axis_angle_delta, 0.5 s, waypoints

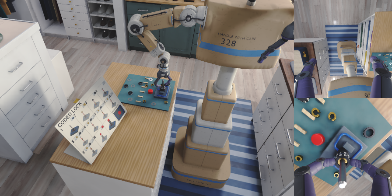R 10 -400 75, 0 0 -100, -58 82 0, 29, tips 0 -24 130, 0 22 130. L 396 82 616, 1 0 -100, 0 -100 0, 126, tips 0 75 146, 0 -74 147. Base. Camera 1119 -258 1062, -69 -16 -70, -22 98 -1

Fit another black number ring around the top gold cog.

right position: 0.0 0.0 -0.4; rotation: 0.10 -0.20 -0.97 0.8; gripper: 2.7; thumb: 0.0 0.2 0.0; index: 0.0 -0.1 0.0
left position: 0.0 0.0 0.0; rotation: 0.26 0.97 0.04 0.9
base: 0.0 0.0 0.0
